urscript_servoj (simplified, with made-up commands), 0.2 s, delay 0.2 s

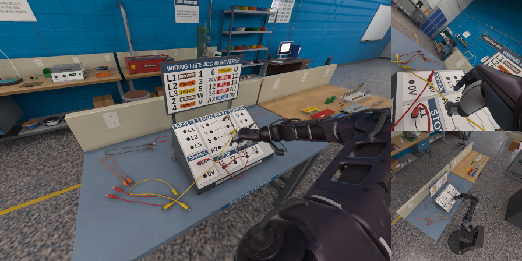R joints 37 112 -78 87 18 52 56, 337 -504 198, 45 17 -88, 72 52 47, 15, tips 13 20 104, 13 58 106, 6 36 63, -8 34 56, -18 33 50. Torso joints 720. Base. Head -43 35. Camera 113 -64 609, 60 -56 -58, -69 -73 0
servoj([0.6533, 1.9514, -1.3669, 1.5216, 0.3147, 0.9052, 0.9773])
rq_move(209)
set_thumb([0.013, 0.020, 0.104])
set_index([0.013, 0.058, 0.106])
set_middle([0.006, 0.036, 0.063])
set_ring([-0.008, 0.034, 0.056])
set_little([-0.018, 0.033, 0.050])
set_torso([0.720])
set_base([0.000, 0.000, 0.0000])
set_head([-0.7548, 0.6121])

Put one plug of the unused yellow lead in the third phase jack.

servoj([0.6072, 1.9761, -1.3133, 1.7261, 0.1406, 0.8806, 0.8518])
rq_move(208)
set_thumb([0.013, 0.019, 0.104])
set_index([0.013, 0.058, 0.105])
set_ring([-0.008, 0.033, 0.056])
set_little([-0.018, 0.033, 0.051])
set_base([0.000, 0.000, 0.0003])
set_head([-0.7520, 0.6130])
